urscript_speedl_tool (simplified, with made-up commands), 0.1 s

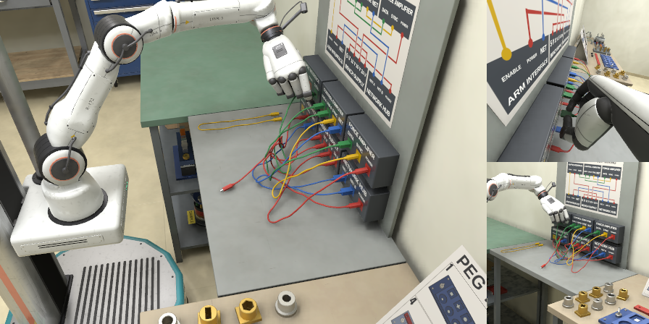R 173 612 1076, 42 91 2, 8 -1 -100, 1, tips 23 51 154, 26 81 157, 9 64 89, -14 62 79, -31 60 72. Base. Camera 775, -2 62 78, 100 3 0

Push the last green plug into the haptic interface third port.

speedl(in_tool([0.008, -0.003, 0.006, 0.00, 0.00, 0.00]), a=5)
rq_move(255)
set_thumb([0.000, 0.000, 0.000])
set_index([0.000, 0.000, 0.000])
set_middle([0.000, 0.000, 0.000])
set_ring([0.000, 0.000, 0.000])
set_little([0.000, 0.000, 0.000])
set_base([0.000, 0.000, 0.00])
